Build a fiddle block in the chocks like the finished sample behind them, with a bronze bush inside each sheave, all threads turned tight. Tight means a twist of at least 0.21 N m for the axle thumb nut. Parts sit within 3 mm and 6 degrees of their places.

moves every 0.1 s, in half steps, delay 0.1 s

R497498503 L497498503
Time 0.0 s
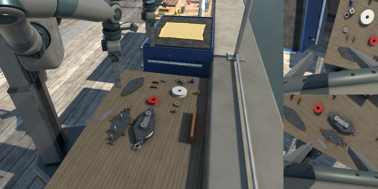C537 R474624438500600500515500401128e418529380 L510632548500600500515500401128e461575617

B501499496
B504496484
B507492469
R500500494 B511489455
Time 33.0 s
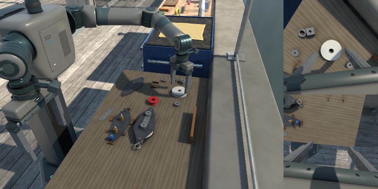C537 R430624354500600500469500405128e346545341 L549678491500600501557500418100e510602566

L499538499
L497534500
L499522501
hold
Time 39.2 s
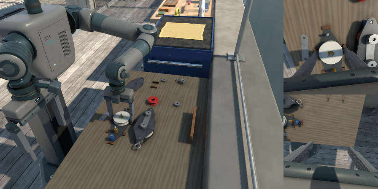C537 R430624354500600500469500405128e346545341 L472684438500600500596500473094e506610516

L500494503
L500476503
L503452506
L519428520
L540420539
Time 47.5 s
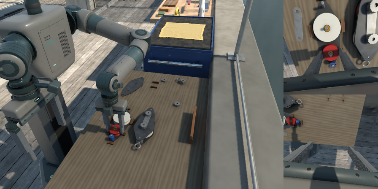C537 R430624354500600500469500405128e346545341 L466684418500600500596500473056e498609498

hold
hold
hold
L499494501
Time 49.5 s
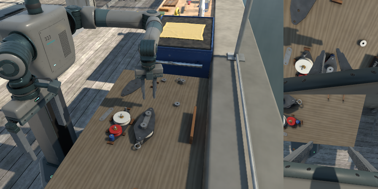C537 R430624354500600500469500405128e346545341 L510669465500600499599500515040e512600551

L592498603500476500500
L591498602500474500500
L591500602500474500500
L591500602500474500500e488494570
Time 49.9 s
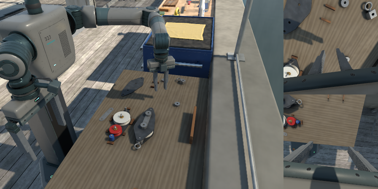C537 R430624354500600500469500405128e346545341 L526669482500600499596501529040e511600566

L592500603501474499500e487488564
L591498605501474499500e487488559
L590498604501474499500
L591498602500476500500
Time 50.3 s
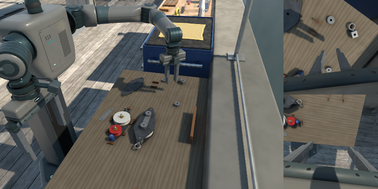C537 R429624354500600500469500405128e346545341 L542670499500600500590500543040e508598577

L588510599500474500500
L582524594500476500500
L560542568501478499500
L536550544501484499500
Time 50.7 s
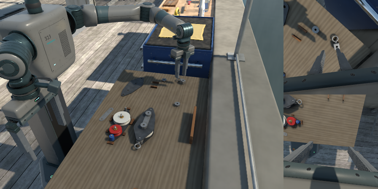C537 R430624354500600500469500405128e346545341 L556673514499600499583501556040e506600583

L515540519501490499500
hold
hold
hold
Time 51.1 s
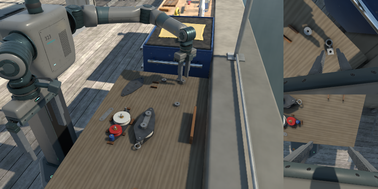C537 R430624354500600500469500405128e346545341 L558678516499600500581501559040e506602583

L499500501
L499500501
hold
hold
L497498500
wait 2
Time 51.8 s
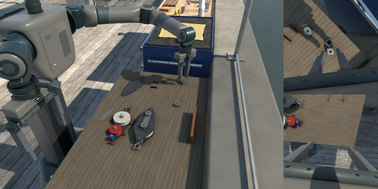C537 R430624354500600500469500405128e346545341 L558678516499600500581500559040e506602583

hold
L499514499499500499500
L498530496
L497538497
L499534499
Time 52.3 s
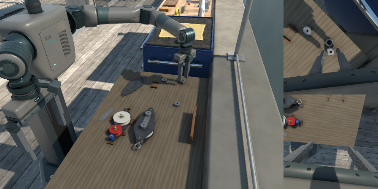C537 R430624354500600500469500405128e346545341 L558681515500600500581500559040e506604583

L499522501
hold
hold
L499498501501500499460
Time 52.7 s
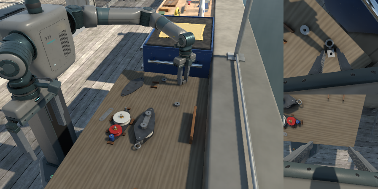C537 R430624354500600500469500405128e346545341 L558685515500600500581500559040e506606583

L499498501
L499498501
hold
hold
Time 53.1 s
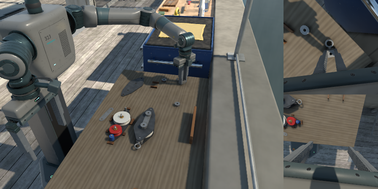C537 R430624354500600500469500405128e346545341 L558685515500600500581500559024e506606582

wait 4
L499498504
hold
hold
L499498501
hold
hold
L499474501
L496450499499502499500
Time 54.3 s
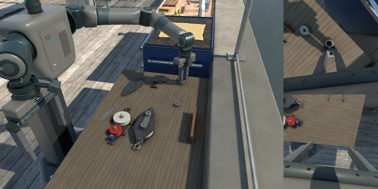C537 R430624354500600500469500405128e346545341 L558685516500600500581500559024e506605583

L478422485499506499500
L453412468499512501500
L427426447500520500500
L406452431501528501500
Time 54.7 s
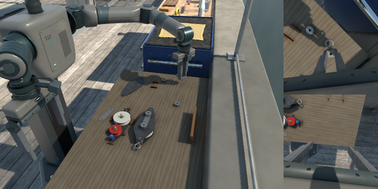C537 R430624354500600500469500405128e346545341 L554673512501600499583500556024e506600584

L396478421501532501500
L390492419500534503500e511498464
L389498420499534501500e514496455
L387498419499534501500e513500453
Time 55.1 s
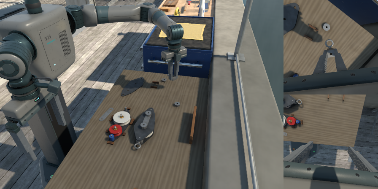C537 R430624354500600500469500405128e346545341 L537669499501600500592499540024e508598579

L387498419499534501500e514504443
L389496417499534501500
L389498417500534500500
L390498419500534500500
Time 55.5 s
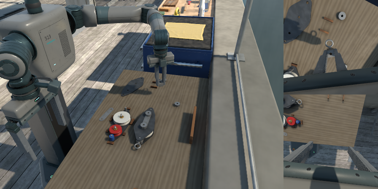C537 R430624354500600500469500405128e346545341 L518669485501600500598499521024e510599569

L387498419500534500500
L389498420500534503500
L387498419500534503500
L390498419499534501500
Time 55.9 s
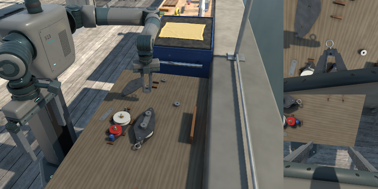C537 R430624354500600500469500405128e346545341 L499669471501600500600499501024e512600553

L389502420500534500500
L395508423500534500500e492506387
L417524440500528500500
L444534460499522501500
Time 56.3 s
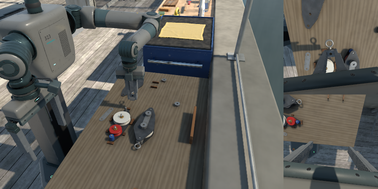C537 R429624354500600500469500405128e346545341 L481670457501600500598499481024e511601535

L471530482499514501500
hold
hold
hold
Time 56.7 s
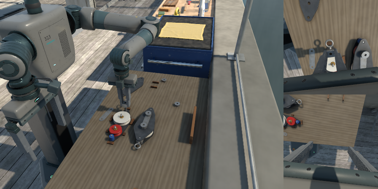C537 R430624354500600500469500405128e346545341 L476675454500600500596500473024e510604532

hold
L499504501
L499510501
L499516504
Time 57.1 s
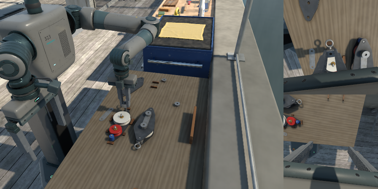C537 R429624354500600500469500405128e346545341 L476675453500600500596500473024e510605531

L499518504
L499526504
L499532501
L499534501
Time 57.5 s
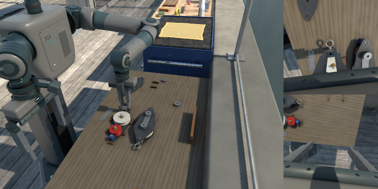C537 R430624354500600500469500405128e346545341 L476679454500600500596500473024e510608532

L499526501
L499516501
hold
hold
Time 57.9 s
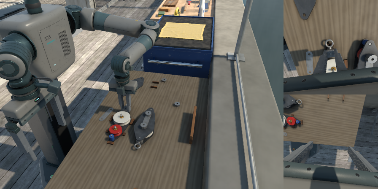C537 R430624354500600500469500405128e346545341 L476684453500600500596500473024e509610532

L499500501500500500510
hold
L499496501
L500476503
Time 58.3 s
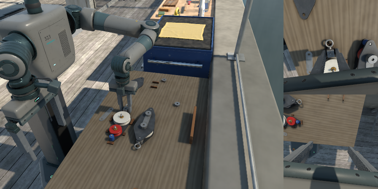C537 R430624354500600500469500405128e346545341 L476684453500600500596500473034e509610532

L499450507
L503426527
L505418551
L512434587500502500500
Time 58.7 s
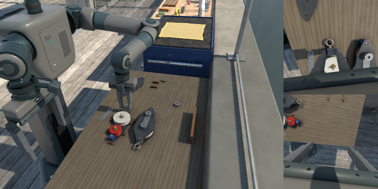C537 R429624354500600500469500405128e346545341 L476676455500600500596500473034e511604535

L517460615500506500540
L519484634500512500540
L520494638500516500540e495488642
L519498639500520500540e485490644
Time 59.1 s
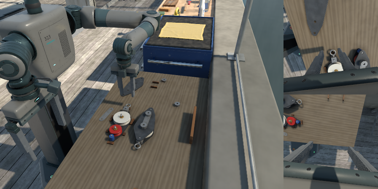C537 R430624354500600500469500405128e346545341 L480669474500600499595499469075e512601556

L520498638503520500533e478490645
L519500639503520500500e469490650
L521502641501520501500e456490652
L520510638500520500500
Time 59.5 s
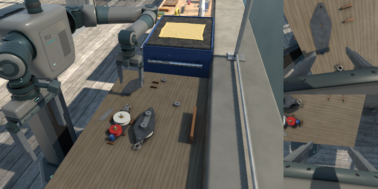C537 R429624354500600500469500405128e346545341 L483669497501600499591499458108e507599582

L519522628500520500500
L513538593501516499500
L507550555503514500500
L501542523
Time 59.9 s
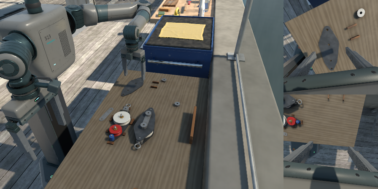C537 R429624354500600500469500405128e346545341 L487674516501600499586499448108e498601601

hold
hold
hold
hold
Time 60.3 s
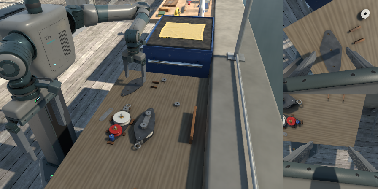C537 R430624354500600500469500405128e346545341 L487678517500600500584500446108e498603601

L499522499
L499544499
L499552499499498501500
L497542500
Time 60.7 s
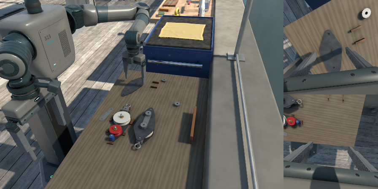C537 R430624354500600500469500405128e346545341 L487682517500600500584500446108e498606601

L497524500
hold
L499502501
L499500501500500500460
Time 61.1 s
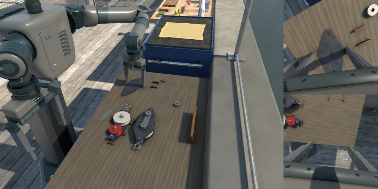C537 R429624354500600500469500405128e346545341 L487686517500600500585500447108e497608601

L499500501500500500460
L499500501500500500460
L499500501500500500490
L499500501500500500490
L499500501500500500490
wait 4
L499478501e503482500
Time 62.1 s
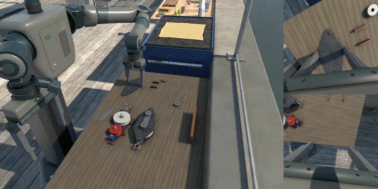C537 R430624354500600500469500405128e346545341 L487686517500600500585500447091e498608601

L497454497e507468498
L495422476499498499500e519456476
L489410450500496500500e534452447
L482424416500492500500
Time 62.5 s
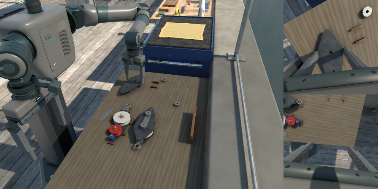C537 R430624354500600500469500405128e346545341 L486677514500600500585500448091e500602597

L479450389500488500500
L474476374500486500500
L474490368500486500500
L473496367497486500500e531506347
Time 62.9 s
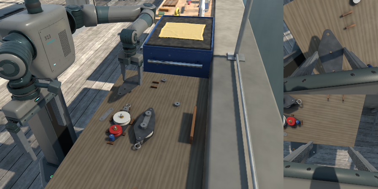C537 R430624354500600500469500405128e346545341 L483671494500600501589500454091e509600574

L473498367497486500500e521504349
L473496367497486500500
L473496367497486500500
L473498367497486500500
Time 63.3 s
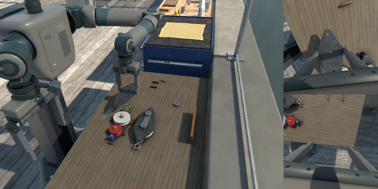C537 R430624354500600500469500405128e346545341 L478671471500600500592500462091e512601549

L474498368499486499500
L474498368499486499500
L476500372499486499500
L478508393497488500500
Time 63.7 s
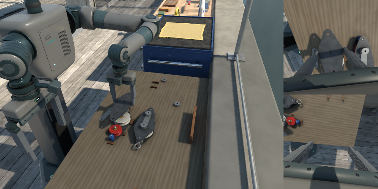C537 R430624354500600500469500405128e346545341 L474671448500600501595500469091e509602525

L485518421497492500500
L491516457
hold
L499500499499498499500
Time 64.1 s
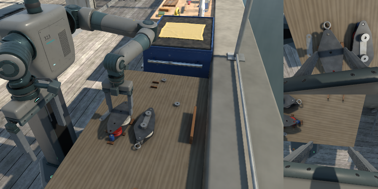C537 R430624354500600500469500405128e346544341 L472674438500600500596500473091e506604516

L500498503
hold
L499498501
L499500501
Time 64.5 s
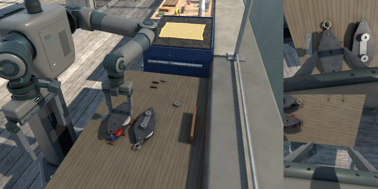C537 R429624354500600500469500405128e346545341 L472674438500600500596500474091e506604516

L499504501
L499508501
L499512501
L497514503
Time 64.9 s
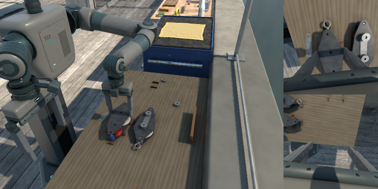C537 R430624354500600500469500405128e346545341 L472675438500600500596500474091e506605516

L499516504
L500518503
L499518501
L499516501
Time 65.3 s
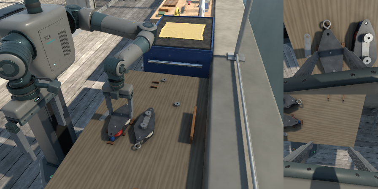C537 R430624354500600500469500405128e346545341 L472679438500600500596500474091e506607516

hold
hold
hold
L497500503499500501511
hold
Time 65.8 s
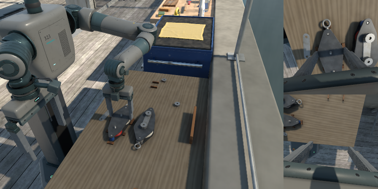C537 R429624354500600500469500405128e346545341 L472680438500600500596500474091e506608516

hold
L500498503
L500486503
L499464501
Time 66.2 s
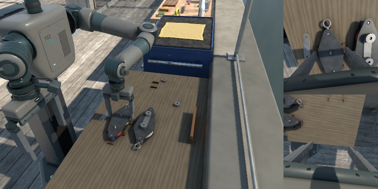C537 R430624354500600500469500405128e346545341 L472680438499600500596500474102e506608516

L481446512499504499500
L450438531500510500500
L420450552500518500500
L398474564500526500500
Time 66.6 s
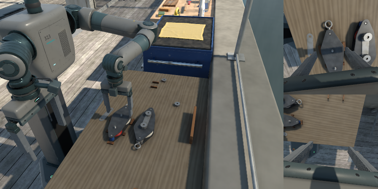C537 R430624354500600500469500405128e346545341 L468672440500600499596500471102e506603517

L402502562500530500460
L424528547500528500460
L453534530501520501460
L477526517501512501480
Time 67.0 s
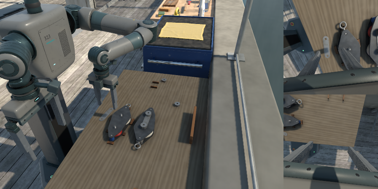C537 R429624354500600500469500405128e346545341 L453672449500600499590499456060e506606516

hold
hold
hold
hold
